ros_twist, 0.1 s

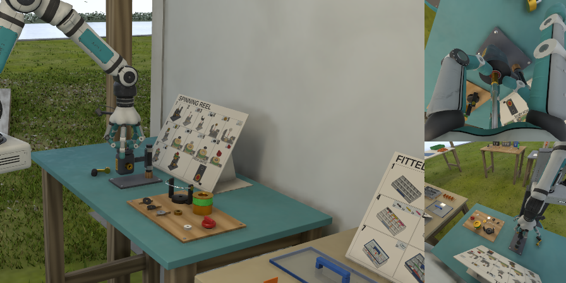R 496 -146 121, 0 0 -100, 89 -45 0, 27, tips 0 -21 132, 102 -33 138, 12 17 132, -13 18 133, -93 -30 143. Camera -685 -1595 655, 72 64 -26, 67 -74 4

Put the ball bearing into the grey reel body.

twist: {linear: {x: -0.004, y: 0.006, z: 0.173}, angular: {x: 0.00, y: 0.00, z: 0.00}}
gripper: {position: 0.027}
thumb: {thumb_x: 0.000, thumb_y: 0.000, thumb_z: 0.000}
index: {index_x: 0.050, index_y: -0.020, index_z: -0.040}
middle: {middle_x: 0.000, middle_y: 0.000, middle_z: 0.000}
ring: {ring_x: 0.000, ring_y: 0.000, ring_z: 0.000}
little: {little_x: -0.070, little_y: -0.020, little_z: -0.050}
